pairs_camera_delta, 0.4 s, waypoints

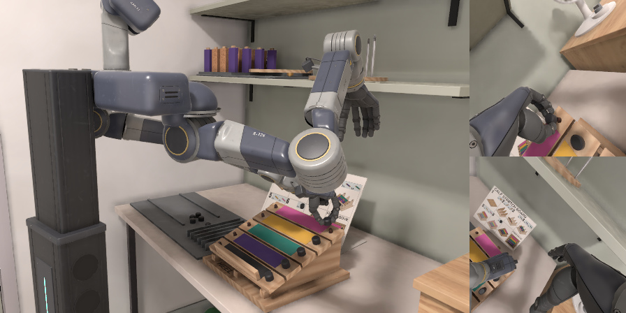R 294 -55 990, -2 98 21, 66 -15 74, 96, tips 15 -12 123, 21 106 124, 4 106 125, -13 107 122, -28 104 102. L 265 180 1129, 26 88 39, -93 33 -14, 16, tips 15 -31 124, 24 -62 125, 6 -63 125, -10 -43 56, -22 -42 51. Base. Camera 604, 2 -98 -21

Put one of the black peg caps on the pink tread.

R: position x=+0 y=+0 z=+1 rotation rx=+0.0 ry=+0.0 rz=-0.1 | L: position x=+7 y=+6 z=+1 rotation rx=-0.1 ry=+0.3 rz=-0.4 grip=-16 thumb thumb_x=+1 thumb_y=-13 thumb_z=-4 index index_x=-1 index_y=+7 index_z=-2 middle middle_x=-1 middle_y=+7 middle_z=-3 ring ring_x=+1 ring_y=+1 ring_z=+0 little little_x=+0 little_y=+0 little_z=+0 | base forward=+0 left=+0 turn_left=+0.0
